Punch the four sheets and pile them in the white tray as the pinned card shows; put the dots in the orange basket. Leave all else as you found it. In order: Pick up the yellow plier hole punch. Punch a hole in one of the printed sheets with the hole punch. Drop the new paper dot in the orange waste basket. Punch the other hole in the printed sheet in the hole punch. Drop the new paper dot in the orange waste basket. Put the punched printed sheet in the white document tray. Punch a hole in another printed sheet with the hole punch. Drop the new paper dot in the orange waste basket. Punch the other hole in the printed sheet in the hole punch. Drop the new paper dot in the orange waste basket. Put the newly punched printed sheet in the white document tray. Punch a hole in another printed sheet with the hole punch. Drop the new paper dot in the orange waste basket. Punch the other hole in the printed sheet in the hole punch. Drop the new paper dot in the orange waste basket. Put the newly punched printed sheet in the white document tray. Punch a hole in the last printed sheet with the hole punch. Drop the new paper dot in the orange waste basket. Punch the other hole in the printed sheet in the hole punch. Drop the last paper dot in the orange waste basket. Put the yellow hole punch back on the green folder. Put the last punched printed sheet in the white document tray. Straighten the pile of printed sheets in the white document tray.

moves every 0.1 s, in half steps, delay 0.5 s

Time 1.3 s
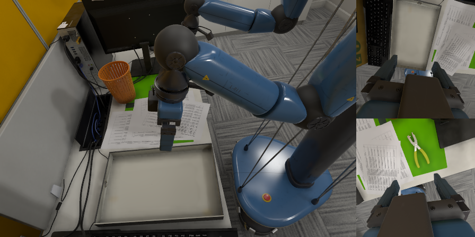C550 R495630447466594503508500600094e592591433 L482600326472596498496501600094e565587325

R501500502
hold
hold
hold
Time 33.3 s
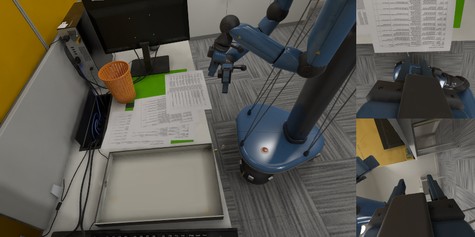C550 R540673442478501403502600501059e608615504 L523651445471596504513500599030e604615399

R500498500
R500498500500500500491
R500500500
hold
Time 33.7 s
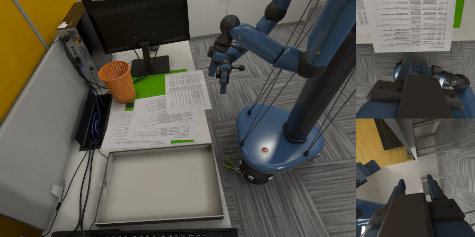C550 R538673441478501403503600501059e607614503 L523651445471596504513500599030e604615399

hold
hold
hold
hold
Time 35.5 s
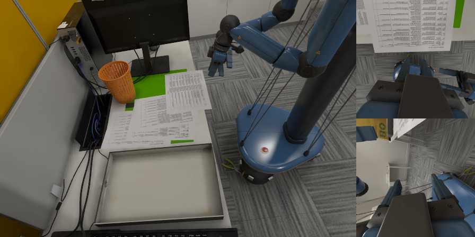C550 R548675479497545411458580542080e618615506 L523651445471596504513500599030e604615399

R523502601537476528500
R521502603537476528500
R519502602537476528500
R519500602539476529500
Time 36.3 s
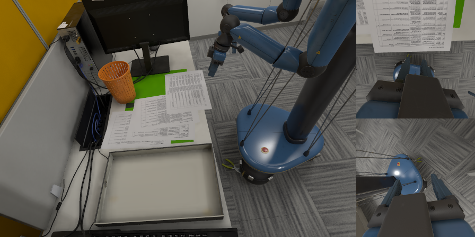C550 R556676521493582443418527550080e621615504 L523651445471596504513500599030e604615399

hold
hold
hold
B499500504
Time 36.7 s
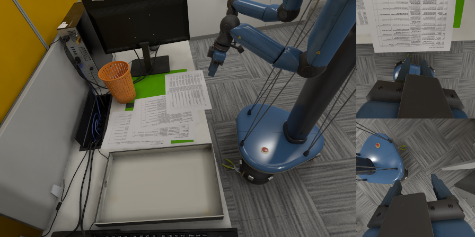C550 R560676540484591462409501540080e622615503 L523651445471596504513500599030e604615399

B498500511
B496499519
B495497526
B493496533
B492496539
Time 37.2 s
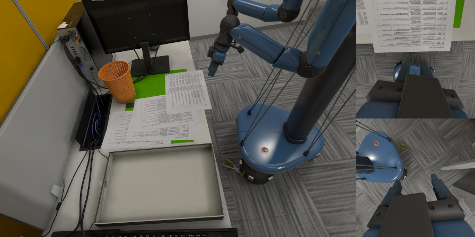C550 R559676540484591462408500540080e622615503 L523651445471596504513500599030e605615399

B490496546
B489495552
B488494558
B487493563
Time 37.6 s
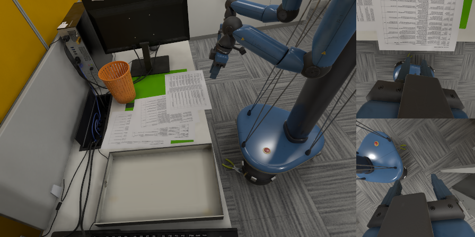C550 R556676536486591461406500535080e620615502 L525651439471596502508500600030e609615398

B486492568
B486492571
B485492575
B484492578
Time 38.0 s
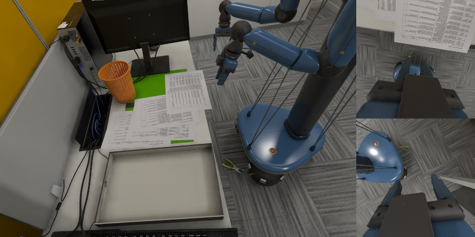C550 R548676525492591460402500519080e616615501 L533651424471596498492500600030e624615397

B484491579
B484491580
B484491581
B483491582
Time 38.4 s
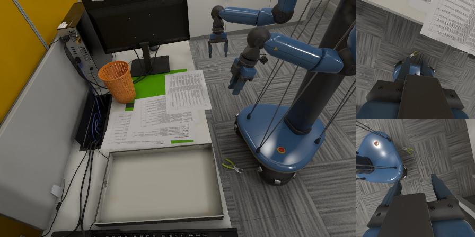C550 R541676510500591459400500501080e613615500 L545651408472596492474500596030e637615398

B484491581
B484492579
B485492577
B485492574
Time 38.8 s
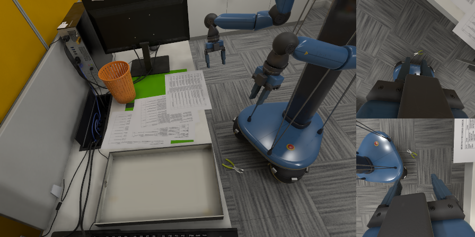C550 R536676487511591460404500474080e607615496 L568651390475596485448500586030e662615406

B486492570
B486493566
B487494562
B488494557
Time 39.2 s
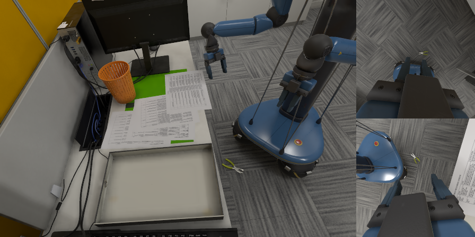C550 R537676467519591464412500453080e605615493 L589651380479596480431500572030e675615415

B490495551
B491495544
B492496538
B494497531
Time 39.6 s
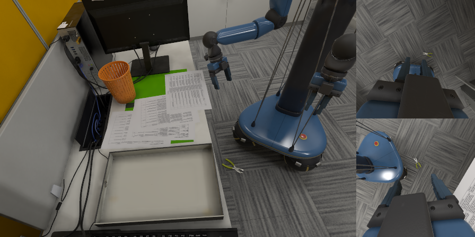C550 R542676449527591469424500435080e602615488 L612651375484596475417500555030e688615428

B495498524
B496498516
B498499509
hold
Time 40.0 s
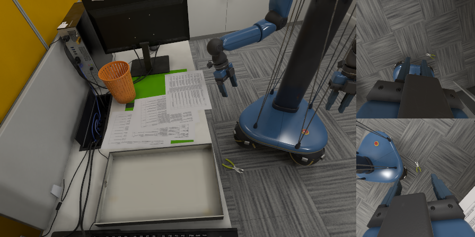C550 R548676436531591474435500424080e601615485 L629651374488596473409500541030e696615439

hold
hold
hold
hold
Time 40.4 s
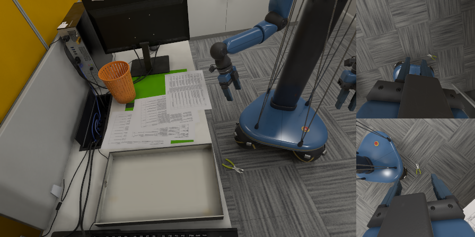C550 R551676431533591476442500419080e601615483 L637651375490596472406500534030e699615445

hold
R500502500 L500502500
R500508500e500508500 L500508500e500508500
R500516500e500518500 L500516500e500518500
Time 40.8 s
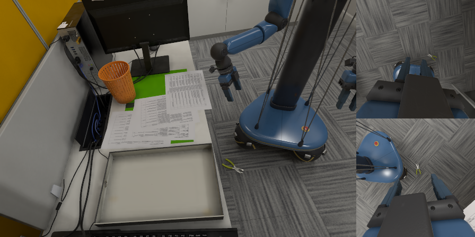C550 R551676430534591476442500419080e601615483 L637651375490596472406500533030e699615445

R500522500e500524500 L500520500e500524500
R500526500e500528500 L500526500e500528500
R500532500e500534500 L500532500e500534500
R500538500e500540500 L500538500e500540500
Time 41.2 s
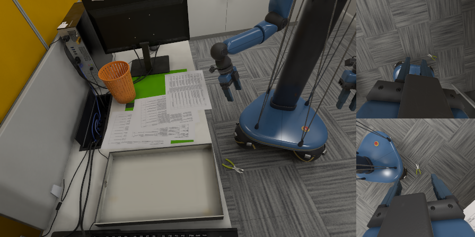C550 R552676430534591476442500419080e601615483 L637651375490596472406500533030e699615445

R500544500e500542500 L500544500e500542500
R500548500e500542500 L500550500e501542502
R500548500e500542500 L500548500e501542502
R500544500e500542500 L500544500e502542501
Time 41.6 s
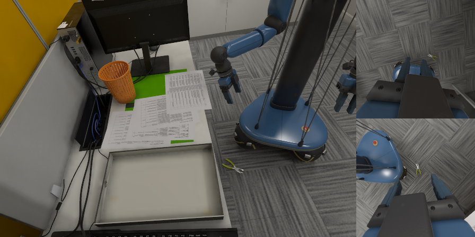C550 R552681430534591476442500419080e601620483 L637656375490596472406500533030e699620445

R500542500e500540500 L500542500e500540500
R500542500e500540500 L500540500e500540500
R500540500e500540500 L500540500e500540500
R500536500e500540500 L500538500e500540500
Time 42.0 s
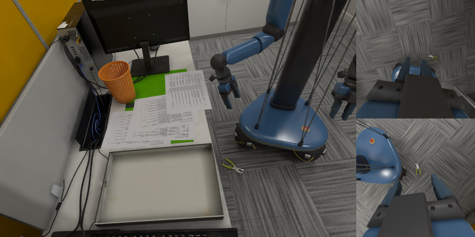C550 R551691430534591476442500419080e601629483 L637666375490596472406500533030e699629445

R500538500e500540500 L502538501e500540500
R502542501e500540500 L500540500e500540500
R502540501e500540500 L500540500e500540500
R500536500e500540500 L500538500e500540500
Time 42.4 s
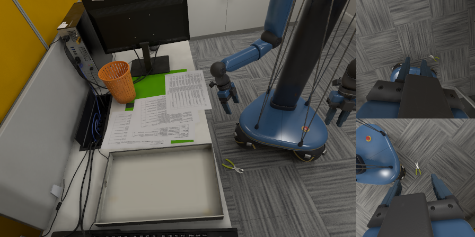C550 R551701430534591476442500419080e601638483 L637676375490596472406500533030e699638445

R500538500e500540500 L500540500e500540500
R500540500e500540500 L500540500e500540500
R499540502e500540500 L500538500e500540500
R499538502e500540500 L500538500e500540500
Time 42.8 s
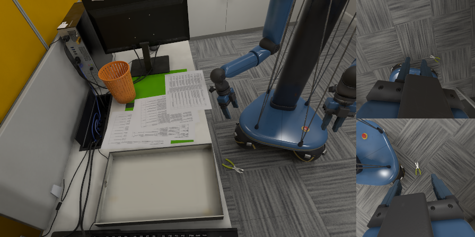C550 R552711430534591476442500419080e601650483 L637686375490596472406500533030e699650445

R500538500e500540500 L500538500e500540500
R500538500e500540500 L499538502e500540500
R500540500e500540500 L500540500e500540500
R500540500e500540500 L500540500e500540500
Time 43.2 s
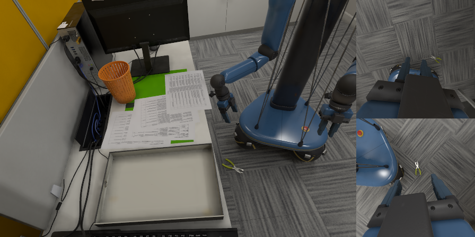C550 R552719430534591476442500419080e601656483 L637694375490596472406500533030e699656445

R500540500e500540500 L500538500e500540500
R500538500e500540500 L500538500e500540500
R500540500e500540500 L500540500e500540500
R500540500e500540500 L500540500e500540500
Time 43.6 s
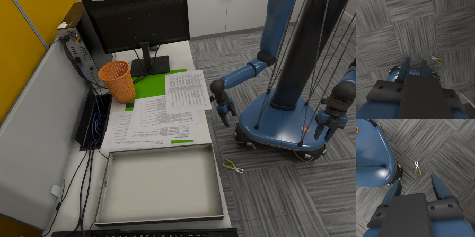C550 R551728430534591476442500419080e601665483 L637702375490596472406500533030e699665445

R500536500e500540500 L502538501e500540500
R500538500e500540500 L502538501e500540500
R500542500e500540500 L500540500e500540500
R500542500e500540500 L500542500e500540500
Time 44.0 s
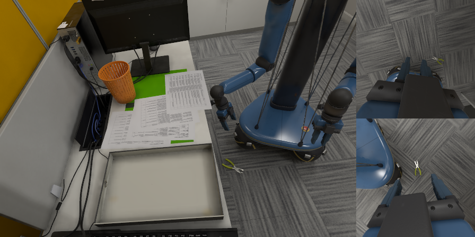C550 R551737430534591476442500419080e601674483 L637711375490596472406500533030e699674445

R500540500e500540500 L500540500e500540500
R500538500e500540500 L500540500e500540500
R500536500e500540500 L500538500e500540500
R500538500e500540500 L500538500e500540500
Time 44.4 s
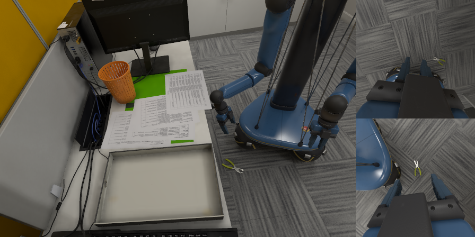C550 R551745430534591476442500419080e601683483 L637720375490596472406500533030e699683445

R500540500e500540500 L500538500e500540500
R500540500e500540500 L500540500e500540500
R500540500e500540500 L500540500e500540500
R500540500e500540500 L500540500e500540500
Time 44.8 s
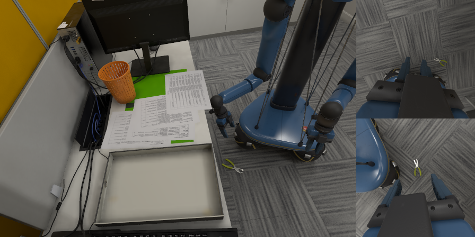C550 R551755430534591476442500419080e601692483 L637729375490596472406500533030e699692445

R500538500e500540500 L500538500e500540500
R500534500e502540501 L500534500e500540500
R500530500e502540501 L500528500e499540498
R502524501e502534501 L500524500e499534498
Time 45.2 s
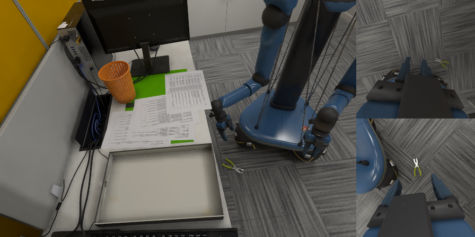C550 R551763430534591476442500419080e601701483 L637738375490596472406500533030e699701445

R500516500e502522501 L500518500e498522499
R500510500e500510500 L500510500e500510500
hold
hold
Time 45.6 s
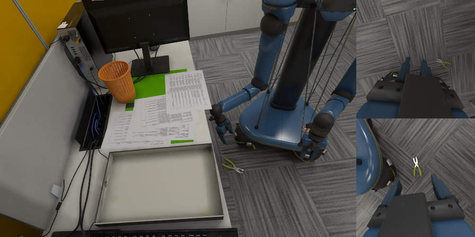C550 R551773430534591476442500419080e601712483 L637747375490596472406500533030e699712445

hold
R500504500 L499504502
R500512500e500512500 L499512502e500512500
R500522500e500524500 L500522500e500524500
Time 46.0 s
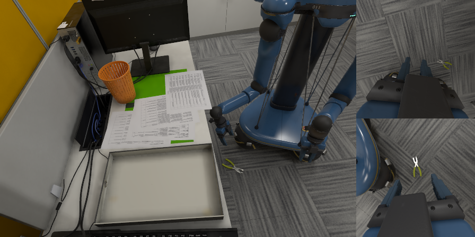C550 R552776430534591476442500419080e601715483 L637750375490596472406500533030e699715445

R500532500e500534500 L500532500e500534500
R500542500e500538500 L500542500e500538500
R500550500e498540499 L500550500e501540502
R500548500e498540499 L500548500e501540502
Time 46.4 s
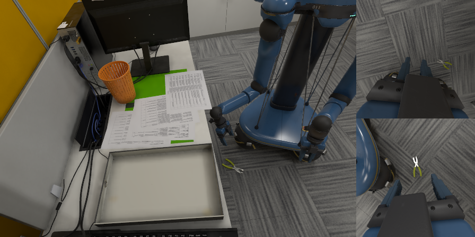C550 R552777430534591476442500419080e601716483 L637752375490596472406500533030e699716445

R500542500e500540500 L500542500e502540501
R500538500e500540500 L500540500e500540500
R500536500e500540500 L500536500e500540500
R500538500e500540500 L500538500e500540500
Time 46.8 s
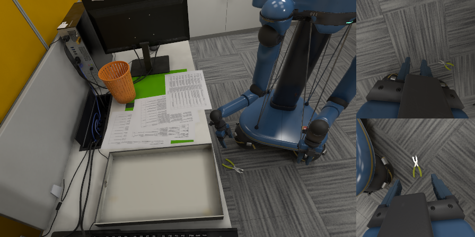C550 R552785430534591476442500419080e601722483 L637759375490596472406500533030e699722445

R500542500e500540500 L500540500e500540500
R500538500e500540500 L500538500e500540500
R500538500e500540500 L500538500e500540500
R500540500e500540500 L500540500e500540500
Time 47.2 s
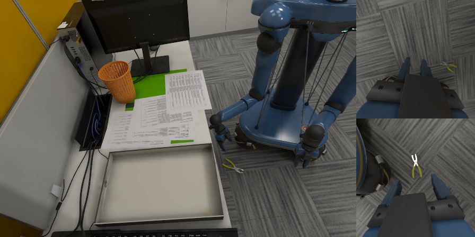C550 R552794430534591476442500419080e601731483 L637769375490596472406500533030e699731445

R500540500e500540500 L500540500e500540500
R500538500e500540500 L500538500e500540500
R500538500e500540500 L500538500e500540500
R500540500e500540500 L500540500e500540500
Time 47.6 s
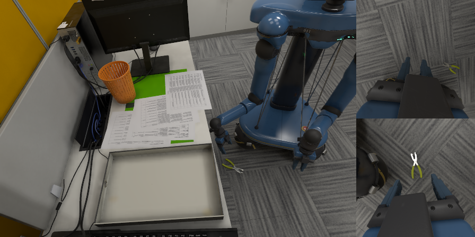C550 R551803430534591476442500419080e601740483 L637778375490596472406500533030e699740445

R500540500e500540500 L500540500e500540500
R500538500e500540500 L502538501e500540500
R500532500e502540501 L500532500e500540500
R500524500e502536501 L500524500e499536498
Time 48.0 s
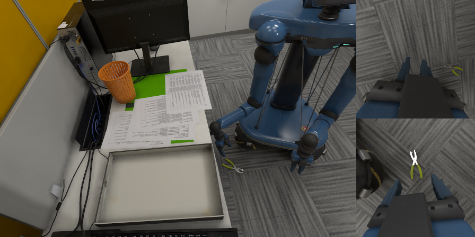C550 R551812430534591476442500419080e601749483 L637787375490596472406500533030e699749445

R500512500e502520501 L500512500e499520498
hold
hold
hold
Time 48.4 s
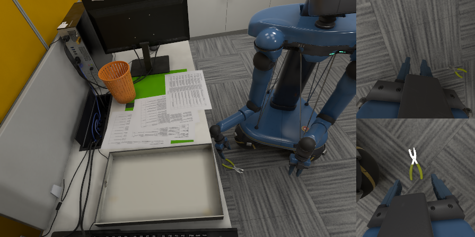C550 R551821430534591476442500419080e601758483 L637795375490596472406500533030e699758445

hold
hold
R500494500 L500494500
R500480500e500482500 L500480500e500482500
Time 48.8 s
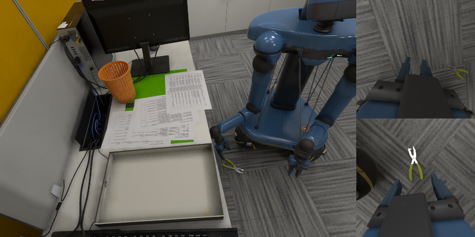C550 R552823430534591476442500419080e601763483 L637798375490596472406500533030e699763445

R500466500e500464500 L500464500e500464500
R499456502e500456500 L500456500e500456500
R501456502e500458500 L500458500e500458500
R502464501e500460500 L500462500e500460500
R500478500e498470499 L500476500e502470501
hold
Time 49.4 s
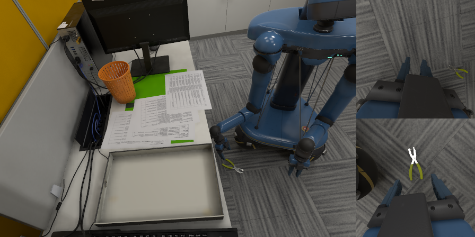C550 R551821430534591476442500419080e601761483 L637796375490596472406500533030e699761445

hold
hold
hold
hold
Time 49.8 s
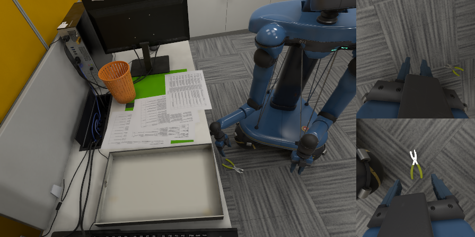C550 R552811430534591476442500419080e601750483 L637785375490596472406500533030e699750445

R505542497497502497500
R511584497494504492500
R513598498492506491500
R511596497492506491500
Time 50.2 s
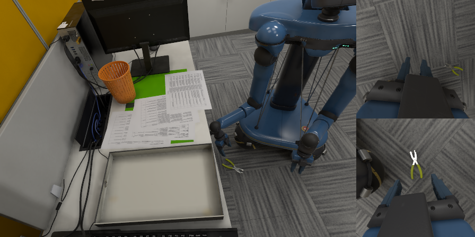C550 R551811430534591476442500419080e601750483 L637785375490596472406500533030e699750445

R509596499492504491500
R511590499494504494500
R508554500497504497500
R502516501
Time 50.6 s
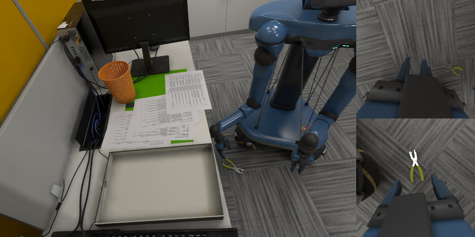C550 R553823430537589473440500420080e600750483 L637785375490596472406500533030e699750445

hold
hold
hold
hold
